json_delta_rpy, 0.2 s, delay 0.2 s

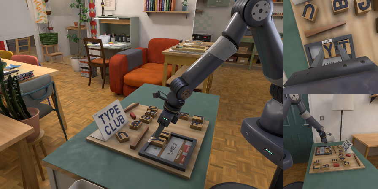R 553 -109 80, 25 -21 -94, -58 -81 2, 49. Base. Camera 781 550 540, -20 -90 -39, -98 21 2

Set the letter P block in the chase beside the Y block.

{"arm": {"position": {"x": -5.2, "y": -45.9, "z": 5.4}, "rotation": {"roll": 0.0, "pitch": 5.2, "yaw": 15.2}, "grip": 0.60}}
